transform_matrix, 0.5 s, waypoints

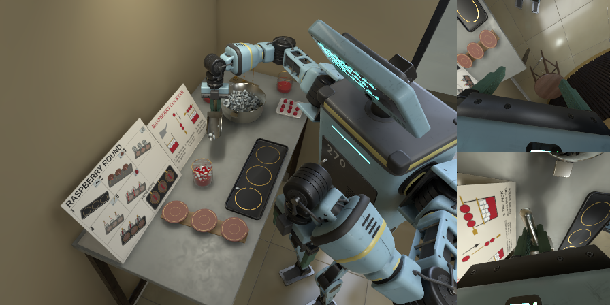R 304 -560 1018, 8 16 -98, -89 46 0, 15. L 440 180 1246, 0 0 -100, 1 100 0, 110. Base. Camera 748 464 1970, -30 -61 -74, -90 44 1
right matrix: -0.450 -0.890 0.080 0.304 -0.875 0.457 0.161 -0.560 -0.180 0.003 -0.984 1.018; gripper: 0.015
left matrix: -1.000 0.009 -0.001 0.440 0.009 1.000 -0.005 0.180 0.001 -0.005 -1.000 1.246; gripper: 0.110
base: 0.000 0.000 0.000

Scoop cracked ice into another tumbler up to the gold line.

right matrix: -0.584 -0.804 0.112 0.197 -0.787 0.594 0.164 -0.620 -0.198 0.007 -0.980 1.018; gripper: 0.000
left matrix: -1.000 0.009 0.002 0.440 0.009 1.000 -0.004 0.181 -0.002 -0.004 -1.000 1.249
